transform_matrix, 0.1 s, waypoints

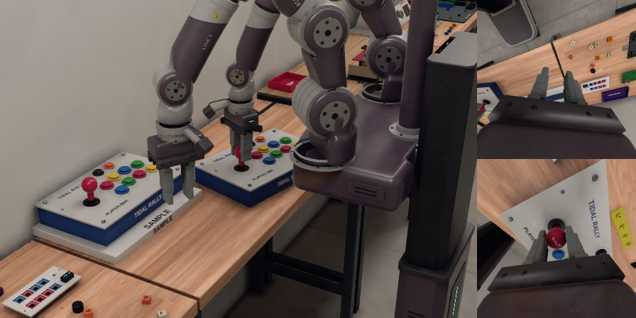R 401 -80 104, -1 0 -100, 89 -45 -1, 37. L 269 393 249, 0 0 -100, 50 87 0, 32. Base. Camera -410 1328 893, 45 -77 -44, -87 -50 -1
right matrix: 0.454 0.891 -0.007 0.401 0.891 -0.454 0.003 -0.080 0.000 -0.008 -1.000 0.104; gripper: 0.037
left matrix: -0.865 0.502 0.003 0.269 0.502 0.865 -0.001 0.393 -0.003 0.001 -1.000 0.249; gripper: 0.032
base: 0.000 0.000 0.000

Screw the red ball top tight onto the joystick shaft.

right matrix: 0.835 0.551 -0.005 0.401 0.551 -0.835 0.005 -0.080 -0.001 -0.007 -1.000 0.103; gripper: 0.030
left matrix: -0.862 0.507 0.006 0.269 0.507 0.862 -0.004 0.393 -0.007 -0.001 -1.000 0.249
